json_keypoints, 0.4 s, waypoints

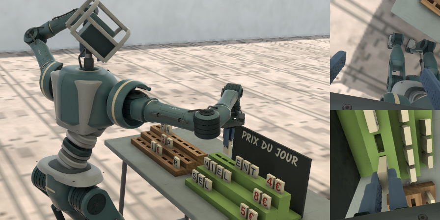R 363 -446 197, 0 1 -100, -95 30 0, 11. L 268 277 434, 1 0 -100, 0 -100 0, 110. Base. Camera -1053 -1325 846, 72 62 -31, 66 -75 4
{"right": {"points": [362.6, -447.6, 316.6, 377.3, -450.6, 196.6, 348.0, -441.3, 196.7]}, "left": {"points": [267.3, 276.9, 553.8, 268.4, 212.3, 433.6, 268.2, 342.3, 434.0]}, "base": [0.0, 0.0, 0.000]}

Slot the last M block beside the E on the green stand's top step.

{"right": {"points": [354.7, -478.9, 294.0, 364.6, -481.4, 174.0, 345.5, -475.4, 174.0]}, "left": {"points": [267.4, 277.0, 553.7, 268.5, 212.4, 433.5, 268.3, 342.4, 434.0]}, "base": [-0.1, 0.1, 0.000]}
